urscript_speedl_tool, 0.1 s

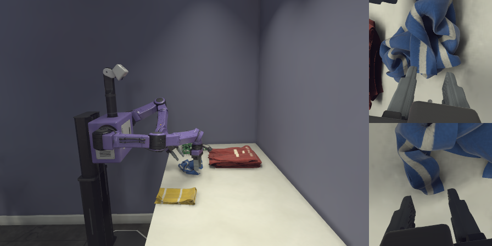R 65 604 1464, 1 100 0, 36 0 93, 46. L -51 576 1582, 57 82 -2, -82 57 2, 37. Base. Camera 1456, -1 21 98, 100 3 0

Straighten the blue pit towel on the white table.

speedl(in_tool([0.010, -0.004, 0.041, 0.00, 0.05, 0.00]), a=5) # right
rq_move(129) # right
speedl(in_tool([0.000, -0.003, 0.028, 0.04, 0.01, -0.01]), a=5) # left
rq_move(155) # left
set_base([0.000, 0.000, 0.00])
